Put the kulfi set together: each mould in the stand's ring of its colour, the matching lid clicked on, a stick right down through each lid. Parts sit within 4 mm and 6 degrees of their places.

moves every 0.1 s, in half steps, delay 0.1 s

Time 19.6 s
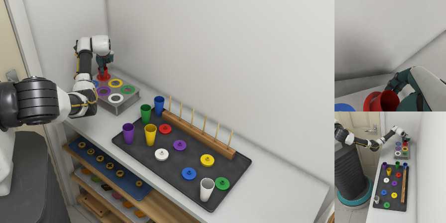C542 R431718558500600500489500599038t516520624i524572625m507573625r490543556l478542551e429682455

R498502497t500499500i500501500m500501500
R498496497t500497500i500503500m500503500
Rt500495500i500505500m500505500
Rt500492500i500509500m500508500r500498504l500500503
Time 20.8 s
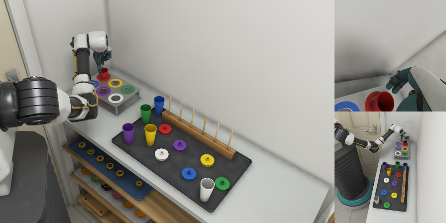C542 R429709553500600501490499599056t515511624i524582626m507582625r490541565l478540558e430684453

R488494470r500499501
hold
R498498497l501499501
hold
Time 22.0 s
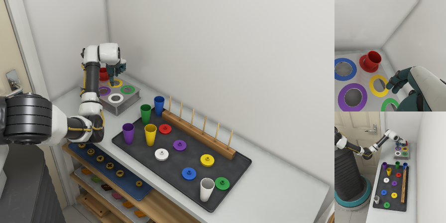C542 R455708521500600500508500600056t515511624i524582626m507582625r490540566l479539560e440689424

B464515428
B465515429
B467514433
B470512440
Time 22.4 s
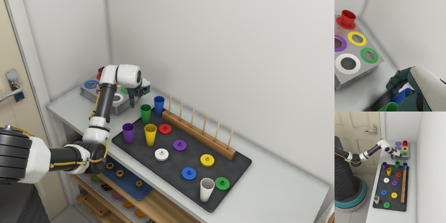C542 R480708485500600500529500596056t515511624i524582626m507582625r490540566l479539560e444688394

B475510449
B482507462
B489504477
B495502490
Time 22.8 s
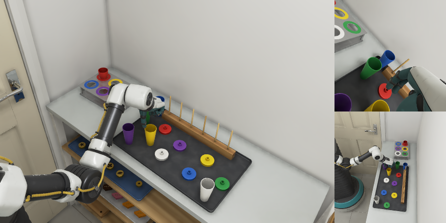C542 R490707463500600501541499591056t515511624i524582626m507582625r490540566l479539560e444688377

hold
hold
hold
hold
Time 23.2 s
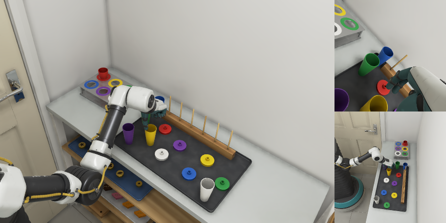C542 R491708463500600500541500591056t515511624i524582626m507582625r490540566l479539560e444688376

hold
hold
hold
hold
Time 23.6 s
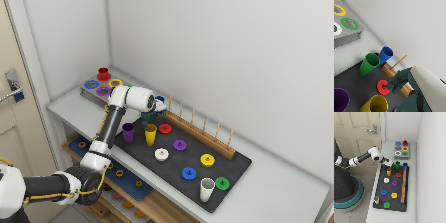C542 R491708463500600500541500591056t515511624i524582626m507582625r490540566l479539560e444688376

R499512503
R500526504
R499536503
R498540501t500501500
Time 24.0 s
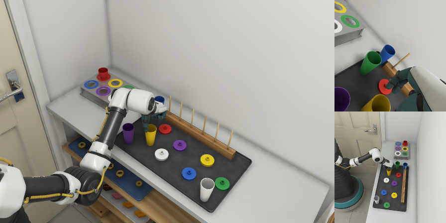C542 R491713464500600500541500591056t515511624i524582626m507582625r490540566l479539560e444689376

R497536499t500506500i500497500m500498500r500501499l500500499
R496524498t500505500i500495500m500495500r500501500l500501500
R497510499i500495500m500495500l500501500
R499502498t500504500m500497500r499500500
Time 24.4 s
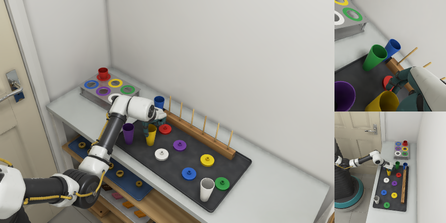C542 R491720464500600500541500591047t515516624i524578626m507578625r490541566l479540559e442690375

Ri500495500m500496500l500499500
Rt500504500i500495500m500495500l500499500
Rt500504500i500494500
Rt500499500i500499500m500495500r501500501
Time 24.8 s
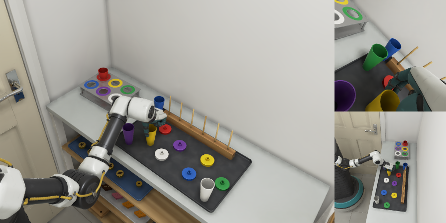C542 R492720464500600500541500591040t515518625i524574626m507574625r489540566l478539560e443690375

R497492499t500504499i500498499m500499499r501500500
R497472499t500509498i499496499m500498499r500500498l501501498
R497444502500502500500t501512498r500500497
R491416513500506500500t501509499r500500497l501500497
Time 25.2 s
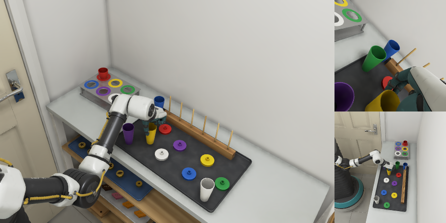C542 R492716464500600500541500591039t515519624i524573625m507573625r490540565l479539559e443690375

R486404526499508498500i500495499m499497499r500500497l501500497
R478406547499508498500r500500497
R470420569500510500500m500496499r500500497l500500498
R465442586500510500500t501509498i499495499r500500497l500500498
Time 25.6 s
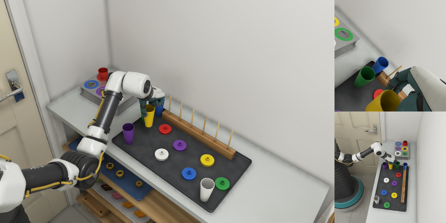C542 R488696474500600500548500588038t515520624i524573625m506573625r490540561l479540555e439679390

R462462590500508500500t501510498i499494499m500496499l500500498
R467478575500506500500t501511498r500501497l500501498
R476488556502504499500i499493499m500495499l500501498
R486494530
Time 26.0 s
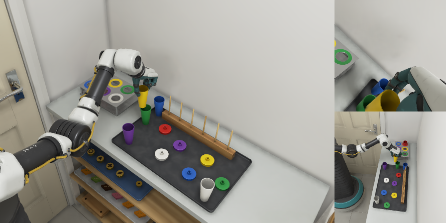C542 R481691491500600499552501586038t515520624i524573625m506573625r490541558l479540553e433664403

Rr499501499l500501499
hold
hold
Rr500501499l500501499
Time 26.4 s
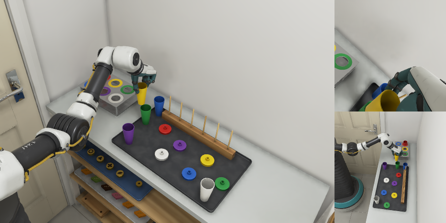C542 R481690493500600500552500586038t515520624i524573625m506573625r490542557l478541552e433663403

hold
B502500503
B509499511
B519498522
B527497532
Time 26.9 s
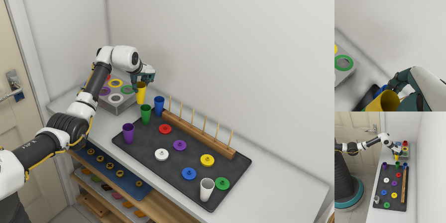C542 R478690496500600501550499587038t515520624i524573625m506573625r490542556l478542551e432663409

B533497539
B538497545
B539497546
B536497543
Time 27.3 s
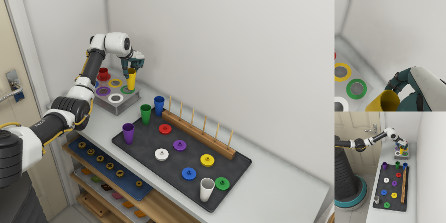C542 R464691525500600500539500592038t515520624i524573625m506573625r490542556l478542551e428663433

R496494493 B531497537
B524497530
B515498519
B506500508
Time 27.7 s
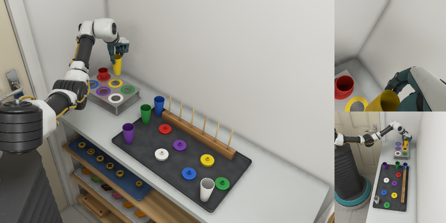C542 R448691547500600500529500596038t515520624i524573625m506573625r490542556l478542551e424664448

hold
hold
hold
hold
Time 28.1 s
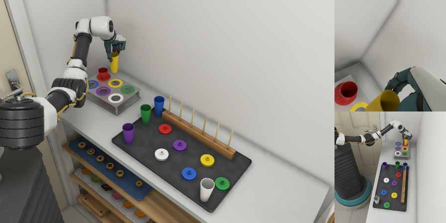C542 R447690546500600500528500596038t515520624i524573625m506573625r490542556l478542551e424664448

hold
hold
hold
hold
